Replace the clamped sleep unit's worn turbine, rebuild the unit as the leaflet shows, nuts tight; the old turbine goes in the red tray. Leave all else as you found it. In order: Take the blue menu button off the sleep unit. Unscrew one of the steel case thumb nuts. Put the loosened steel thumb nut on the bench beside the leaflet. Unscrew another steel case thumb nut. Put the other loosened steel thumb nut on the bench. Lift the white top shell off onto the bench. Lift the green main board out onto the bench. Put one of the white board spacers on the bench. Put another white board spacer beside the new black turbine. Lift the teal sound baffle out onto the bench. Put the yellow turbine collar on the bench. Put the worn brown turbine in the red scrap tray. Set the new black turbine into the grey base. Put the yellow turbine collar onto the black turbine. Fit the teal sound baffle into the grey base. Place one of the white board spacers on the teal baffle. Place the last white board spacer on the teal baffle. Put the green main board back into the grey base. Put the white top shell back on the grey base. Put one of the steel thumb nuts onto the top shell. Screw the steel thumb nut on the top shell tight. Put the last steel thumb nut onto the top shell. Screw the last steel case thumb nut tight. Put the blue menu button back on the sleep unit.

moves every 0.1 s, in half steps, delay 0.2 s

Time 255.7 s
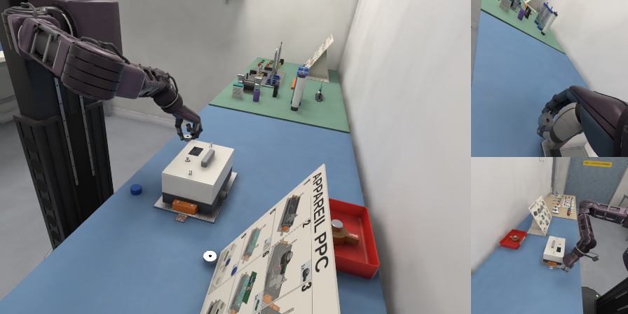C530 R474601456500600500591500542018t513523605i520552605m505554605r492534551l483533546e439535383

R550460441500512500500t501518494r500500498l500501498e470452475
R558462429500516500500r500501498
R562466426500518500500
R558474429500516500500
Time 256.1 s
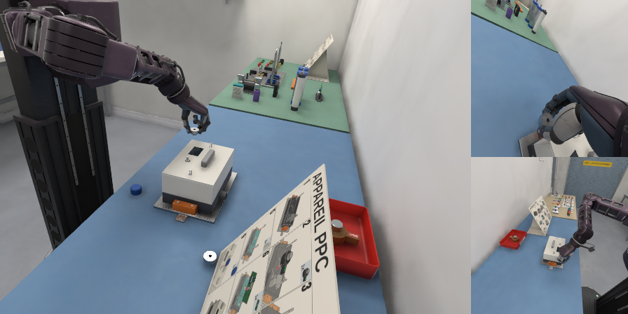C530 R482592445500600500594500535017t513523604i519552605m505553605r492534549l482534544e434526378

R547488443498512501500
R535498460497508500500r499501499l500501499
R520502480499504498500
hold
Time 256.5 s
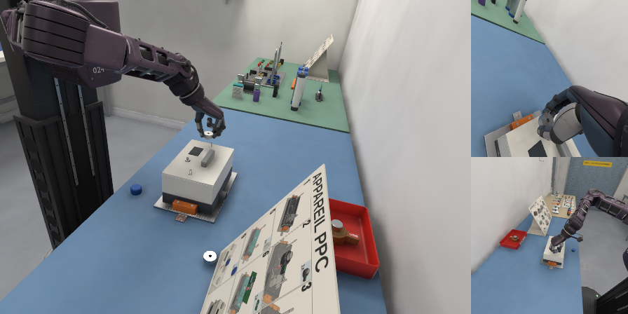C530 R492589433500600500596500527017t513523604i519552605m505553605r492535548l482534543e431523376

hold
hold
R499506506
R498510507
R498514507
